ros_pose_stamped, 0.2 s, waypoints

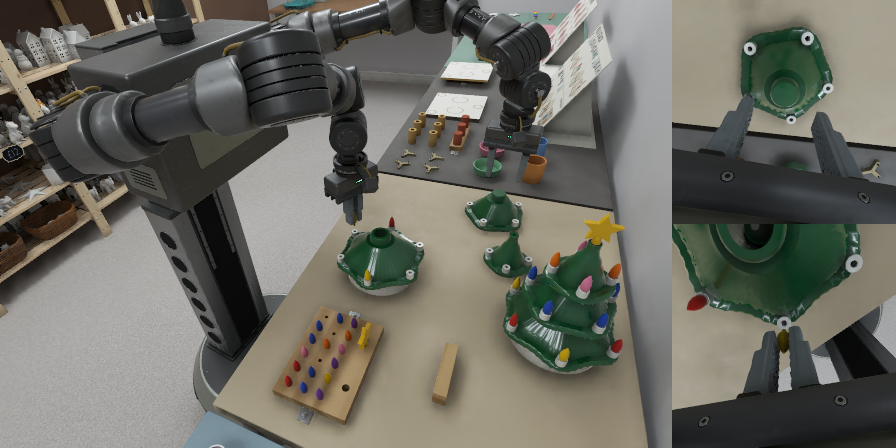R 375 64 927, 0 0 -100, -36 -93 0, 11. L 632 338 948, 0 0 -100, -100 -2 0, 56. Base. Camera 723 -514 1460, -44 64 -63, 86 51 -8
right_pose: {position: {x: 0.3753, y: 0.0636, z: 0.9267}, orientation: {x: -0.983, y: 0.185, z: 0.002, w: 0.002}}
right_gripper: {position: 0.0113}
left_pose: {position: {x: 0.6321, y: 0.3382, z: 0.9477}, orientation: {x: -0.714, y: 0.700, z: 0.002, w: 0.001}}
left_gripper: {position: 0.0560}
base: {forward: 0.0000, left: 0.0000, turn_left: 0.000}

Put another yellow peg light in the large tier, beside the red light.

right_pose: {position: {x: 0.3754, y: 0.0639, z: 0.9190}, orientation: {x: -0.983, y: 0.186, z: 0.001, w: 0.002}}
right_gripper: {position: 0.0085}
left_pose: {position: {x: 0.6320, y: 0.3387, z: 0.9476}, orientation: {x: -0.714, y: 0.700, z: 0.001, w: 0.001}}
base: {forward: 0.0001, left: 0.0000, turn_left: 0.000}
